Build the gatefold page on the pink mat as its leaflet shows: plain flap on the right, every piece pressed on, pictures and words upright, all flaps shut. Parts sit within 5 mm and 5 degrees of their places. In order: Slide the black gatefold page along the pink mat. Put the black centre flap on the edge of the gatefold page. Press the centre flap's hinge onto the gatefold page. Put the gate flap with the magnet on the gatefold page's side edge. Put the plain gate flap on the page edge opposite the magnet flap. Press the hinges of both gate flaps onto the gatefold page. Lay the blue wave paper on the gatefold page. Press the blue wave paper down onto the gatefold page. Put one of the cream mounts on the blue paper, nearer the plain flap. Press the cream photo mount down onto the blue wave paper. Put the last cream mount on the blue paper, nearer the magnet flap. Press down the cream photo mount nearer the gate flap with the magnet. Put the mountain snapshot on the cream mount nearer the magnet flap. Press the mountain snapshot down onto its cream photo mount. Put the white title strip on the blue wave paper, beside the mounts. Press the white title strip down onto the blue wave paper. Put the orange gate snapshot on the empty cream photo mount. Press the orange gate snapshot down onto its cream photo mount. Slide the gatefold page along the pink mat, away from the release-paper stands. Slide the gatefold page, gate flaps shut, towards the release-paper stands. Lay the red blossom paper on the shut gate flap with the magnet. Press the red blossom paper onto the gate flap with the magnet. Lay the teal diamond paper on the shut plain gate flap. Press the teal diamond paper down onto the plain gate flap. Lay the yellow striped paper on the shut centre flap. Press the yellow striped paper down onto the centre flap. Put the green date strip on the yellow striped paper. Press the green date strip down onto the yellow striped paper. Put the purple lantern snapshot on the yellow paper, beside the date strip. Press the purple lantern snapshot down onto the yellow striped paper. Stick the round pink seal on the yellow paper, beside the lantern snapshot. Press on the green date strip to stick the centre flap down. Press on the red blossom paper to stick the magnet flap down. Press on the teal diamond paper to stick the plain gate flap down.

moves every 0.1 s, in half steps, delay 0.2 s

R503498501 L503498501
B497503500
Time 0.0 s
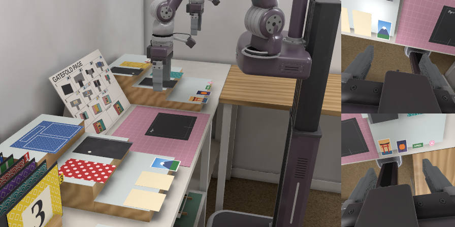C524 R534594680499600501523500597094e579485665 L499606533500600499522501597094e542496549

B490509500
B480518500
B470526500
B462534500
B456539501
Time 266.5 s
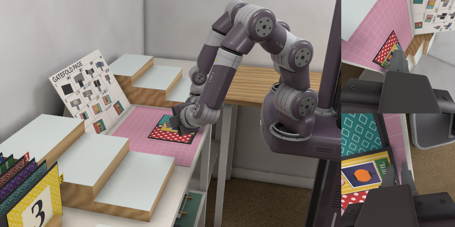C524 R535676594504600499596495473016e568559601 L506640533456553573472415545000e562549503

R487478490 L517480453501484502500
R470478476 L521476443503480503500
R441488456 L519480448503480503500
R416496439 L512486464503486501500
R404502431 L505492482500492500500
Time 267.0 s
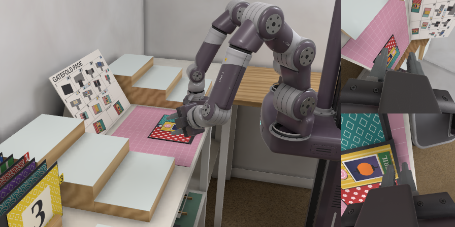C524 R530672591505600498596495473016e567560598 L509637523446551567469414540040e569546499

R407506434
R436516454 L503498501
R467524475
R488522492
R497516499
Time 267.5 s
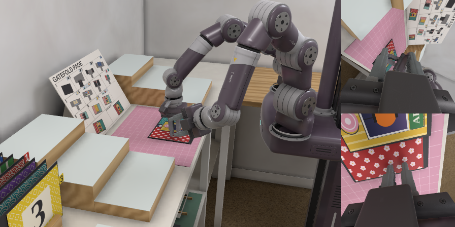C524 R509675575506600499596494473016e557574591 L510636519443550565467414538040e571545499

hold
hold
R501508502500500500500
hold
hold
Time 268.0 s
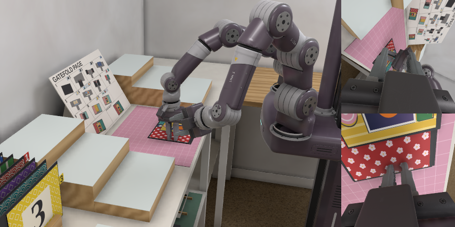C524 R509676575505600499596495473016e557575590 L510635520443550565467414538040e570545498

hold
hold
L498500501
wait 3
R503502501
R503496501
R503490501
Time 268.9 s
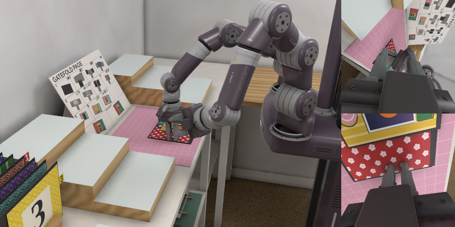C524 R508676575505600499596495473016e557575590 L510636519443550565467414538040e570545498

R502484504
R505480511
R510482524
R517488554
R525492581
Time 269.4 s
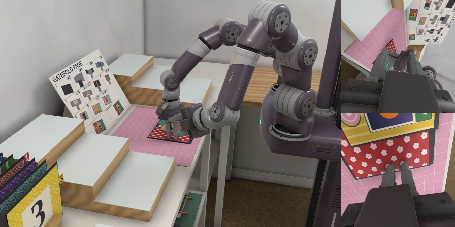C524 R509673576505600499596495473016e558572592 L510636519443550565467414538040e570545498

R528494597
R532496602
R532496602
R533496604 L503498501
R530498603
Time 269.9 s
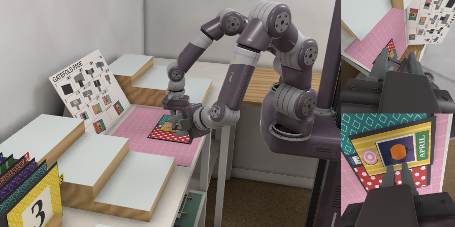C524 R515672598505600498596495473016e561565605 L510636519443550565467414538040e570545498

R531498600
R525498581
R518500555
R511508530
R505516511
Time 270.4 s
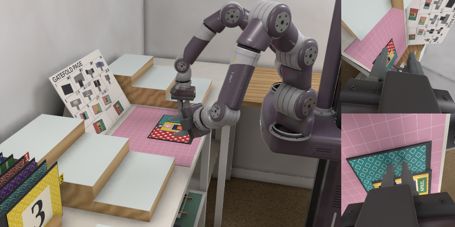C524 R522672622505600498596495473016e564562618 L510635520443550565467414538040e570545498

R501518502
R500516500
R502510499
R503508501
R503506501
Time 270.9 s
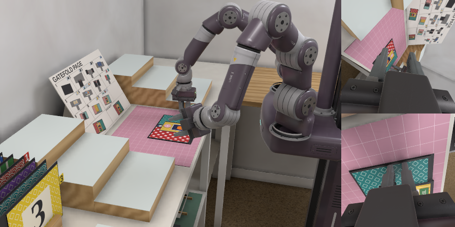C524 R522676624505600499596495473016e563565619 L510636520443550565467414538040e570545498

R503506501
hold
R503506501
hold
hold
R503500501
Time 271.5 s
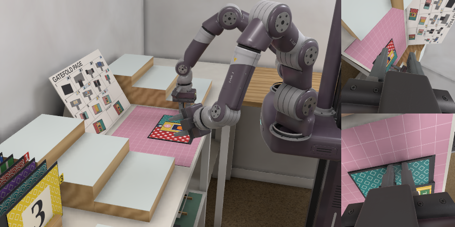C524 R522677624505600499596495473016e562565619 L510636519443550565467414538040e570545498

R503492501
R503478501
R503464501
R503472501
hold
hold
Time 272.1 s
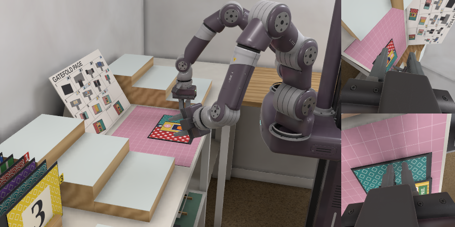C524 R522671624505600499596495473016e565562619 L510635520443550565467414538040e570545498

hold
R501486497501500502540
R502468495501500502540
R501442488501500506540
R502422486501500508514
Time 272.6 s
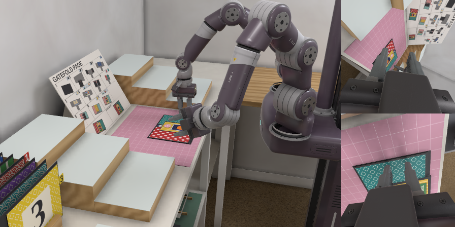C524 R522669624504600499596496473056e566560618 L510636520443550565467414538040e570545498

R501404482501500508500
R501398482501500508500
R501402482501500508500
R502412484503500507500
R499432487502500505500
